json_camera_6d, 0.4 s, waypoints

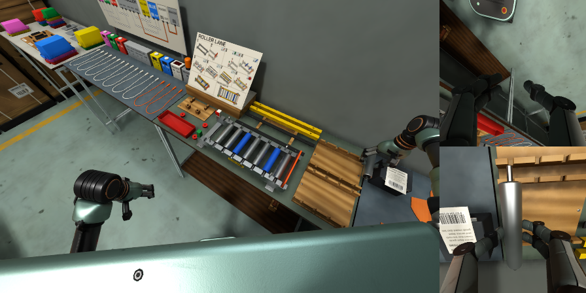R 661 72 703, 0 56 83, -82 -48 33, 25, tips 0 -21 144, 12 21 146, -12 21 146. L -292 182 602, -2 37 93, -97 21 -10, 36, tips 0 27 145, 12 -26 146, -12 -26 147. Base. Camera 731, 0 -56 -83
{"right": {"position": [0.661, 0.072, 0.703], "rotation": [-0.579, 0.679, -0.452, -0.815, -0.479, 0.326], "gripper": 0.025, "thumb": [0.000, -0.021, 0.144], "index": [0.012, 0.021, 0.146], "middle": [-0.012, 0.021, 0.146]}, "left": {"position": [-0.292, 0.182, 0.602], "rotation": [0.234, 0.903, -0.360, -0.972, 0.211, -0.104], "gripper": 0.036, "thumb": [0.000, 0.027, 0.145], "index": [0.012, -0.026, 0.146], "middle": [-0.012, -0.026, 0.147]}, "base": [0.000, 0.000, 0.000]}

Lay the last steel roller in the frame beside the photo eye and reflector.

{"right": {"position": [0.660, 0.058, 0.682], "rotation": [-0.579, 0.676, -0.455, -0.815, -0.481, 0.323], "gripper": 0.010, "thumb": [0.000, 0.010, 0.128], "index": [0.012, -0.005, 0.135], "middle": [-0.012, -0.005, 0.136]}, "left": {"position": [-0.292, 0.182, 0.602], "rotation": [0.235, 0.903, -0.360, -0.972, 0.211, -0.104], "gripper": 0.036, "thumb": [0.000, 0.027, 0.145], "index": [0.012, -0.026, 0.146], "middle": [-0.012, -0.026, 0.147]}, "base": [0.000, 0.000, 0.000]}
